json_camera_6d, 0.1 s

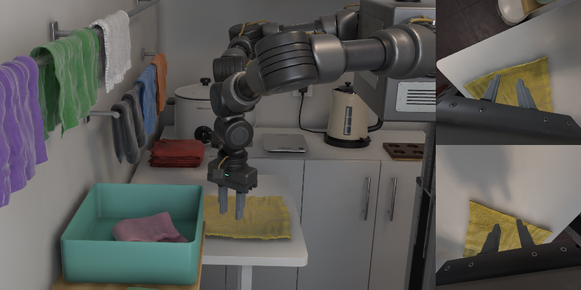R 38 78 1661, -2 98 18, 84 -8 54, 34. L 32 157 1408, -1 92 40, -81 -25 53, 34. Base. Camera 645, 1 -95 -30
{"right": {"position": [0.038, 0.078, 1.661], "rotation": [-0.549, -0.156, 0.821, 0.836, -0.084, 0.543], "gripper": 0.034}, "left": {"position": [0.032, 0.157, 1.408], "rotation": [-0.585, 0.320, -0.745, -0.811, -0.245, 0.532], "gripper": 0.034}, "base": [0.000, 0.000, 0.000]}

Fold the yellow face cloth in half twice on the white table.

{"right": {"position": [0.007, 0.089, 1.660], "rotation": [-0.401, -0.190, 0.896, 0.916, -0.064, 0.396], "gripper": 0.034}, "left": {"position": [0.002, 0.164, 1.416], "rotation": [-0.442, 0.327, -0.835, -0.897, -0.177, 0.405], "gripper": 0.034}, "base": [0.000, 0.000, 0.000]}
